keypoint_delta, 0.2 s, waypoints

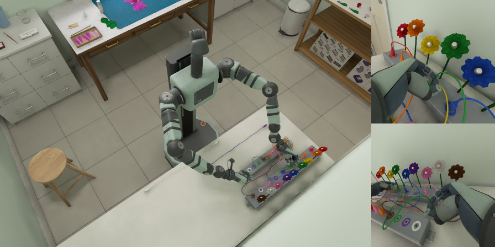R 333 1466 507, 71 51 49, 57 -1 -82, 0, tips 15 30 90, 16 44 92, 6 37 55, -8 36 49. L 607 1502 570, 4 49 -87, -99 -8 -9, 0, tips 14 -31 90, 16 -45 92, 5 -37 56, -9 -35 49. Base. Camera 1570, -2 86 50, 100 3 0

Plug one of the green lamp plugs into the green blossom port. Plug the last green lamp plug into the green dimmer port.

R500500500497500504503500496t501504498i501497498m500500500r500500500 L499502501t500497499i501503498m500500500r500500500 B500500500
